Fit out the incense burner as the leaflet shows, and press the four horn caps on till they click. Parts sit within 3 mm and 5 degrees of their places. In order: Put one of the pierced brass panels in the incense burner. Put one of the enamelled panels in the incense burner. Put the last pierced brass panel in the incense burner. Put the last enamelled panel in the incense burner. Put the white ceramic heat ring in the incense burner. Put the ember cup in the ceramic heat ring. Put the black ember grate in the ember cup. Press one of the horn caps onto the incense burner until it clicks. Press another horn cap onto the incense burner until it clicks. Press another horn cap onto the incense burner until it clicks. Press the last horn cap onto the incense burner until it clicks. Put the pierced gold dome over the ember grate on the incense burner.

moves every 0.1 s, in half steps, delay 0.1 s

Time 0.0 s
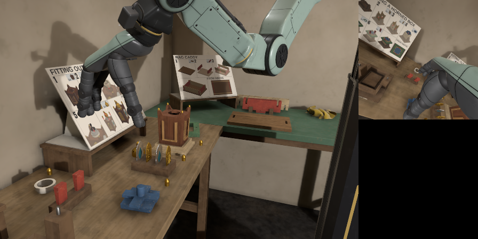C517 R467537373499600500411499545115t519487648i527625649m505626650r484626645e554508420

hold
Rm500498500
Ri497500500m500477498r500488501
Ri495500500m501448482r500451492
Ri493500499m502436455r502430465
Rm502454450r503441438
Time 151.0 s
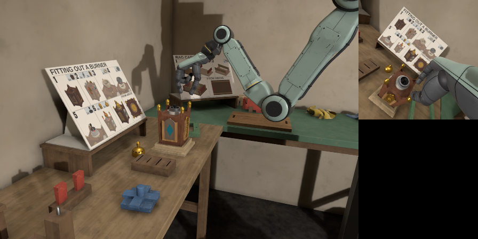C517 R507551517492600501403492524013t519534649i520579650m508552590r487548580e590556480

R433494461500536500500
R431502459502536502500
R429512457502536502500
R431522457500536500500
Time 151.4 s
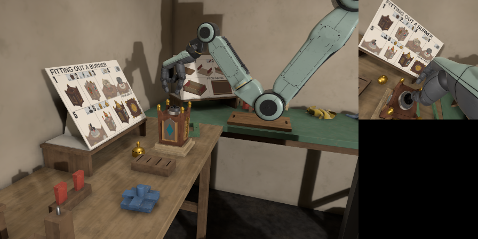C517 R492549509493600503413492549013t519534649i520579650m508552590r487548580e581554473

R431528461500536500500
R438538465502536502500
R446546466502536502500
R454556467500536500500
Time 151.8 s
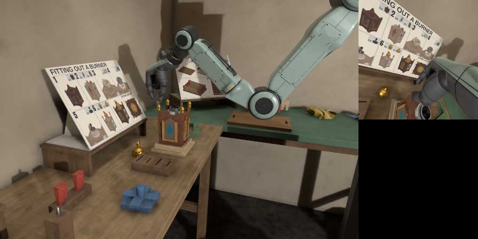C517 R477556500495600505430493571013t519534649i520579650m508552590r487548580e572550466

R457560473500536502500
R463568476502536502500
R467572477502536500500
R474574481500536500500
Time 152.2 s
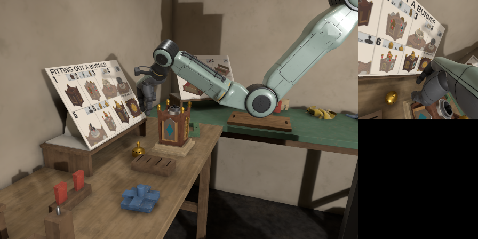C517 R468569493496600507453492588013t519534649i520579650m508552590r487548580e566547460

R480572484500534502500
R487566491500530502500
R492554497500526500500
R494538503500520500500
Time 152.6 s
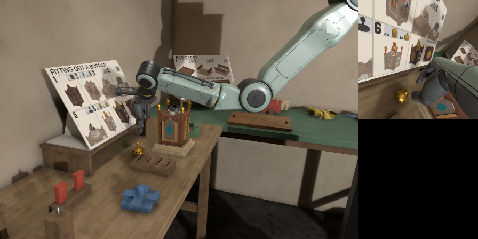C517 R463585490498600508477492597013t519534649i520579650m508552590r487548580e560541456

R498526502500512500500
R500514502
R500506502500502502500
hold
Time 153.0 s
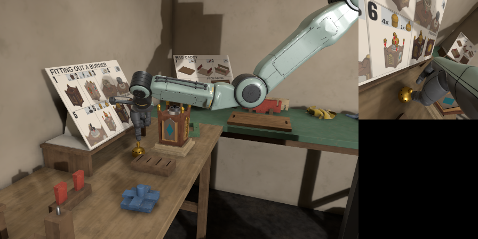C517 R462591490499600508487492599013t519534649i520579650m508552590r487548580e556538456

hold
hold
R500512500
R498524502
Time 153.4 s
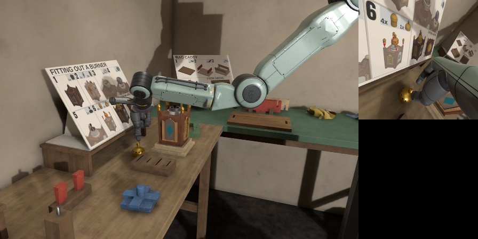C517 R462592490498600508488492599013t519534649i520579650m508552590r487548580e556538456

R498530502
R500528502
R500524502
R500518502
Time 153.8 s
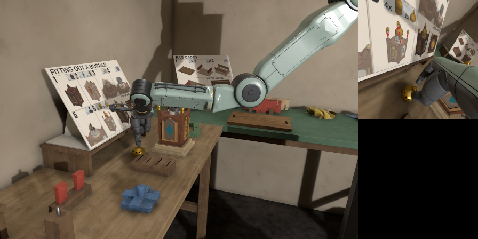C517 R462598491498600508488492599013t519534649i520579650m508552590r487548580e556538456

R500510500
R498504500
hold
R500500502
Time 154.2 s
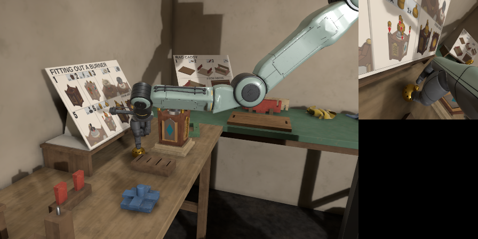C517 R462600491498600508488492599013t519534649i520579650m508552590r487548580e556538456

R502500502
hold
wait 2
Rt500505500i500497500
Rt500506500i500495500
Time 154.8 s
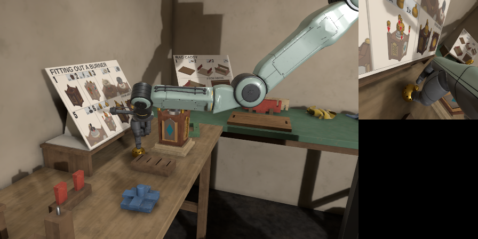C517 R462600491498600508488492599013t519534649i520579650m508552590r487548580e556538456

Rt500506500
Rt500505500i501495500
Rt500505500i501495500
Rt500505500i501495500
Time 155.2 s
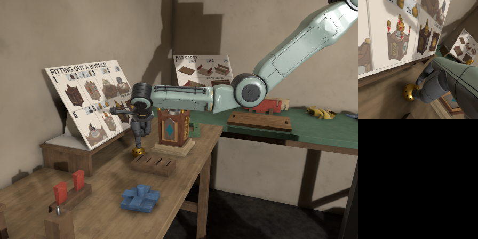C517 R462600491498600508488492599005t519540649i521574650m508552590r487548580e556538456

Rt500502499i500499499
Rt501507498i501494498m500500498r500500499
Rt501513496i501488496m500499496r500500496
Rt501515495i502485495
R500490498500498500500m500500496r500500496
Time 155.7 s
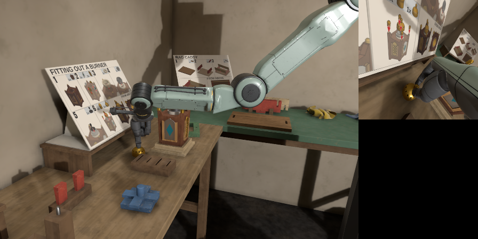C517 R462600491498600508488492599001t519542649i521572650m508552588r487548578e556538456

R502472496t502515495i503485495m500500496r500500497
R505450491500492500500m500500496r500500497
R508430485500486500500m500500496r500501497
R516420482500482498500m500500496r500501497
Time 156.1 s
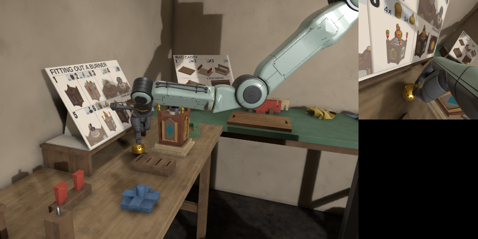C517 R462594490498600508485492599000t519543649i522571650m508552583r487548573e558540456

R526416481500480498500
R531414485500478500500m500500497r500501497
R535414488500478500500
R539412492500476498500m500501498r500501498
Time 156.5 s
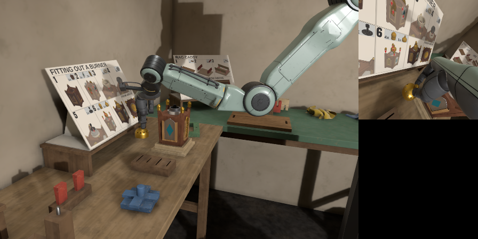C517 R467576486496600508470492595000t519543649i522571650m508552578r487550570e564545455

R546410501500476498500
R554412512500476498500m500502499r500502499
R561422528500474498500
R565434543500476498500
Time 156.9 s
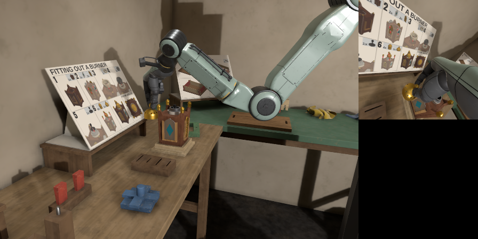C517 R477556487495600507454491588000t519543649i522571650m508553576r487551568e569549457

R567454561500482498500
R564474573498486498500
R553496577
R538510572
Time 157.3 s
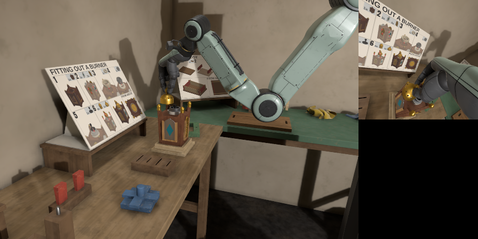C517 R492546499494600506441492580001t519543649i522571650m508554576r487552568e575552464

R524518554
R516518534502500500500
R508520515
R502522502
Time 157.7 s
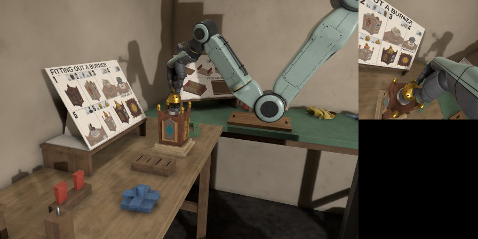C517 R498549512495600505440492580001t519543649i522571650m508554576r487552568e580554469

R498514500
R498508500t503515495i501485495
hold
hold
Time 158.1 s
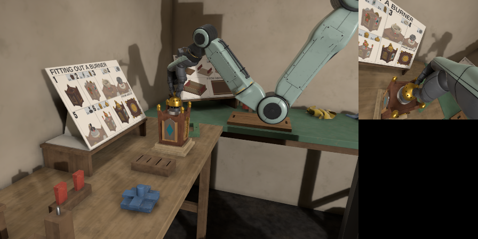C517 R498552512495600506440492580001t519543649i522571650m508554576r487552568e582555469

R498500500
hold
hold
hold
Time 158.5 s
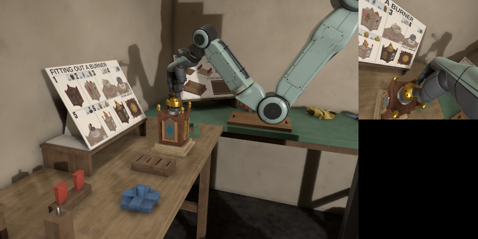C517 R498553512495600506440492580001t520543648i521571650m508554576r487552568e582555469

R500504500
R500506498
R500506498
R500504500
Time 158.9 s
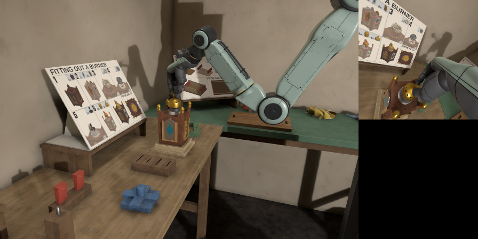C517 R497554512495600506440492580001t520543648i521571650m508554576r487552568e583555469

hold
R500502500
R500504500
R498506498
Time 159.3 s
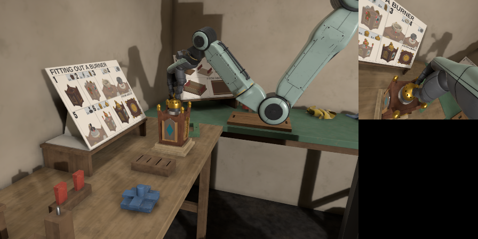C517 R497554512495600506440492580001t520543648i521571650m508554576r487552568e583556468

R498512500
R498516500
R498512500
hold
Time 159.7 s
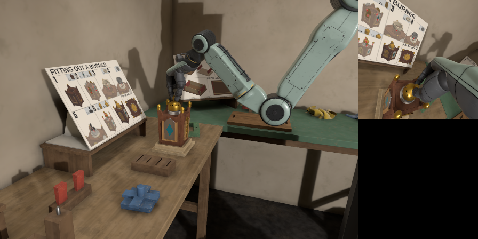C517 R497557512495600506440492580001t520543648i521571650m508554576r487552568e584556468

hold
R500500500t502511497i502489497
R500498500t501504499i501496499
Rt500499500i500501500
hold
R500498502t500499500
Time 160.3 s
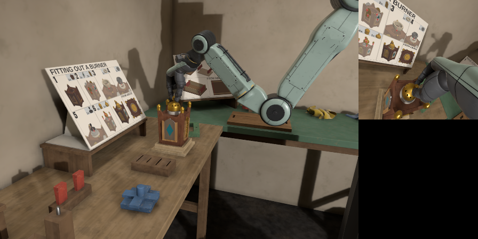C517 R497557512495600506440492580003t520542649i521572650m508554576r487552568e585556468

R500496502i500501500
R500488502t500498500i499503500
R500478500t500492500i499507500m500499503r500498503
R500468498t500488500i499509500m500499504r500497507
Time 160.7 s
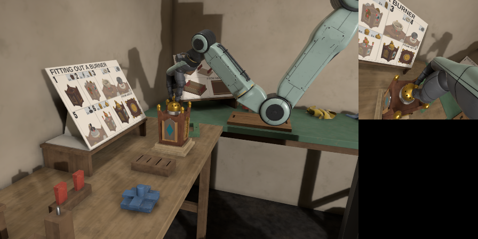C517 R497556512495600506440492580005t520540649i521574650m508554576r487552568e584556468

R495460492t500488500i499511500m500499509r500497508
R487460473t500489500i499511500m499500506r500499507
R475462454t500491500i499509500m499501505r500499505
R467466433i500504500m500500503
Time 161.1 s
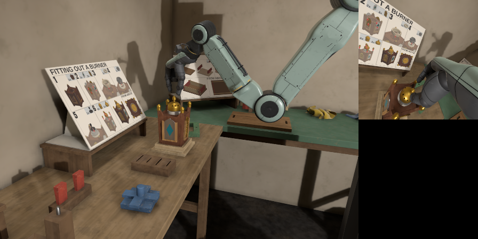C517 R496548510494600506440492580024t520527649i520587650m508553584r487549576e579553469

R463472420m500500503r500500502
R467482423
R477490438m500500502
R487496457
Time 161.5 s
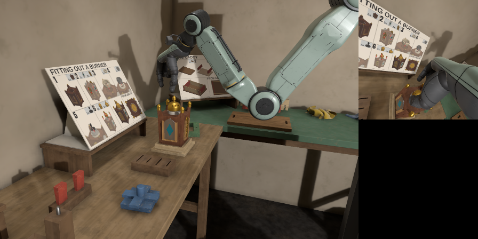C517 R488542494495600506440492580032t520521649i520591650m508553587r487548579e571549462

R491500473
R495500489m500499501
R500500496
hold
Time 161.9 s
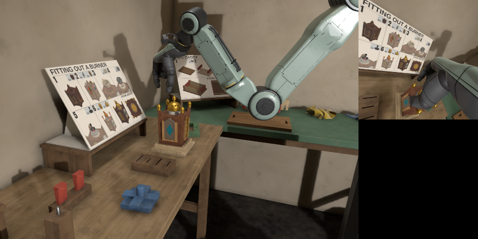C517 R486542487495600506440492580032t520521649i520591650m508553589r487549579e569549459

hold
hold
R501502508504494496500t500504500i500496500
R504506518507490491500t500508500i500492500
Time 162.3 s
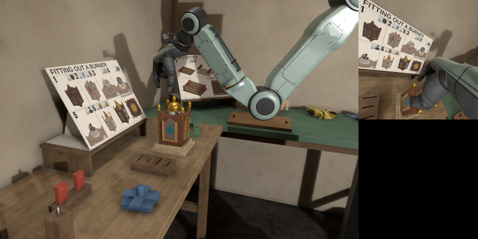C517 R487542487496600507438492578031t520521649i520590650m508552589r487549579e569549459

R509508527511484489500t500511500i500494500
R514510533516478484500t500505500i500494500
R518510536518476484500t500504500i500495500
R518508536520474484500t500502499i500494499
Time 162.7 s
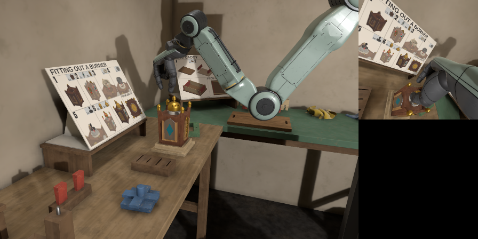C517 R489544494504599516428491569019t520530649i520583650m508552589r487549579e571549460

R518512538522474483500t500510498i501489498m500500497r500500497
R520518540523474485500t500501500i500499500m500501500r500500501
R518520538523474487500i500503501r500500501
R518520534523476489500i499505501m500500502
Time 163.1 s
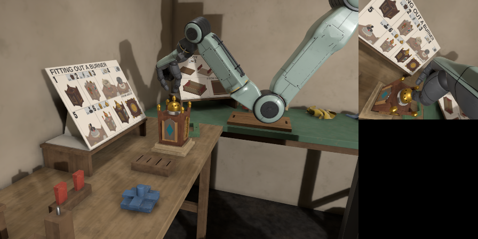C517 R493546503510593534415490551011t520535648i521577650m508552588r487549579e576552462

R513520527519480492500
R506522521515482494500
R504524514512488497500
R503526510506494499500
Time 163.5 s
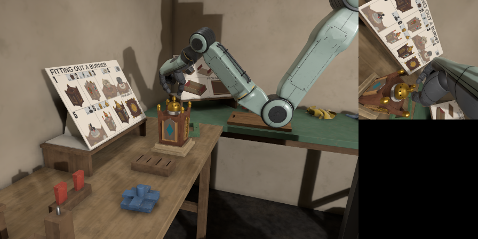C517 R496551510509587548407490537015t520532649i520580650m508552590r487549580e583556463

R503528506
R501526506
R500518504
R500508502
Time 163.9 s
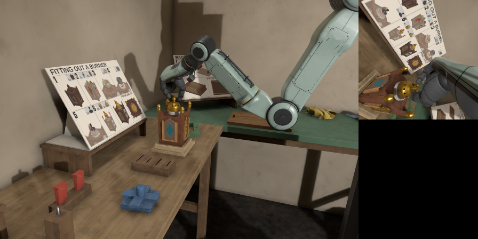C517 R496556511509586549407489535015t520532649i520580650m508552590r487549580e588558463

R500504500
hold
hold
R500500502
hold
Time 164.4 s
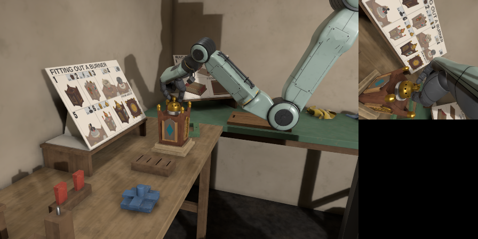C517 R496557511508586549407489535015t520532649i520580650m508552590r487549580e588559463

hold
Rt500503500i501497500
Rt500507500i501494500
Ri501494500
Rt500505500i501494500
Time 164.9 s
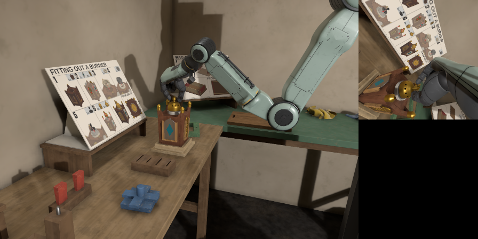C517 R496557512508586549407489535011t520535649i521577650m508552590r487549580e589559463

Rt500505500i501494500
Rt500502500i500494500
Rt500499500i500494500
Rt500504498i500496498m500500499r500500499
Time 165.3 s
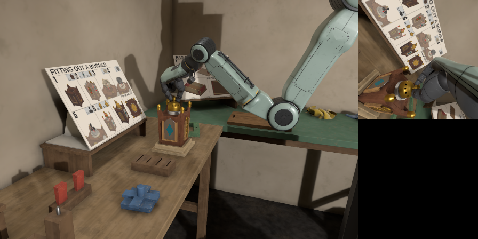C517 R496557512508586549407489535003t520540649i522571651m508552590r487549580e589559463

Rt501508498i501495498m500500496r500500496
Ri501497498
Rt501508498i501494498m500500496r500500496
R500498500m500500496r500500497
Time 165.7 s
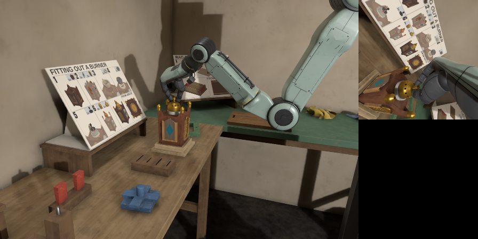C517 R496557512508586549407489535002t520540649i522570650m508552586r487549577e589559463

R500496500m500500496r500500497
R502496500
R504498500t500506499m500500497r500501498
R504500498
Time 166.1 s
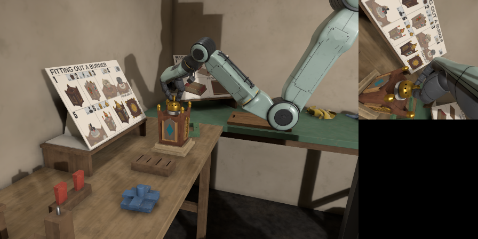C517 R496557512508586549407489535002t520541649i521570650m508553582r487549573e588559463

R504502498
hold
hold
R500500498
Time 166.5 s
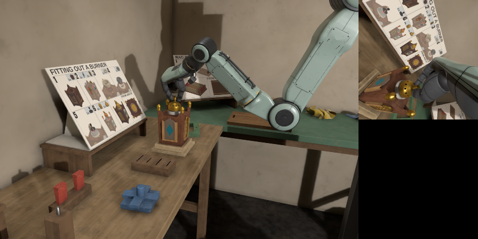C517 R497557511508586549407489535002t520540649i522570650m508553580r487550572e589559462

hold
hold
hold
Rt500503499i500497499
Rt501500500i500499500
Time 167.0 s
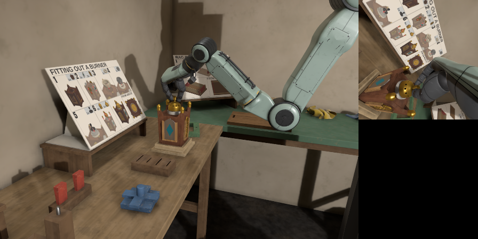C517 R497557511508586549407489535002t519540649i521570650m508553580r487550572e589559462

Rt500499500i500501500
hold
Rt500499500i500501500
Rt500499500i500501500
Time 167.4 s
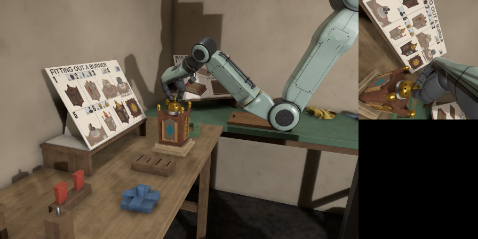C517 R497557511508586549407489535005t519539649i521572650m508553580r487550572e589559462

Rt500495500i499506500m500500501
Rt500493500i499508500m500499504r500499504
Rt500491500i498510500m500498505r500499506
Rt500491499i499510499m500498505r500499506
Rm500500503r500500504
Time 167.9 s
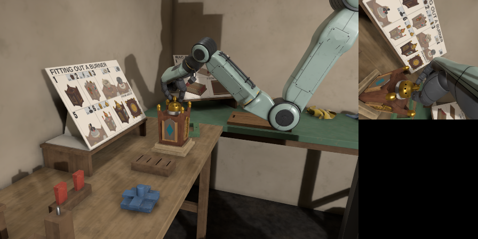C517 R497557511508586549407489535015t519532649i520580651m508551584r487549575e589559462

Rt500497500m500500503r500500502
Rm500501502
Rm500501502
R500492498
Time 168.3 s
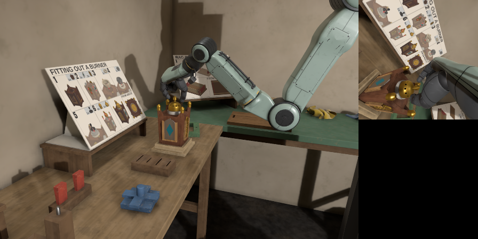C517 R497557511508586549407489535024t519526649i520587649m508551588r487549579e589559462

R499474494m499501502
R496462486
R492458481
R486462465
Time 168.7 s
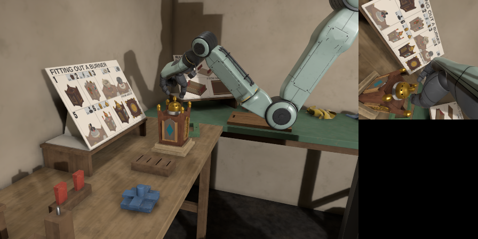C517 R496551509508586550407489535025t519526649i520587650m508552590r487549579e586558462

R480464444
R474470430
R472476431
R478484442
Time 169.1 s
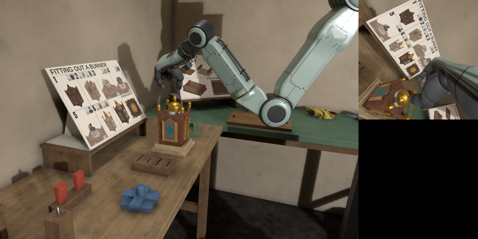C517 R492544497508586550407489535025t519526649i520587650m508552590r487549579e579554458

R486490461
R494496479
hold
R500500500
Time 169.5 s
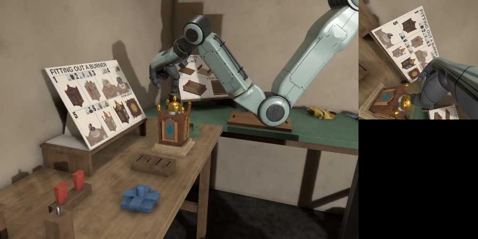C517 R489542489508586550407489535025t519526649i520587650m508552590r487549579e575552454

hold
hold
hold
hold
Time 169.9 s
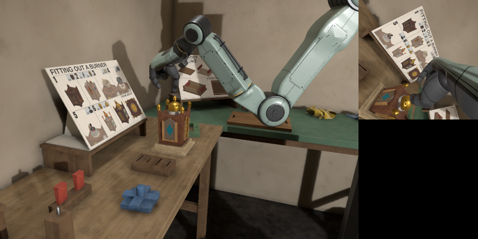C517 R489542489508586550407489535025t519526649i520587650m508552590r487549579e575552454

hold
hold
hold
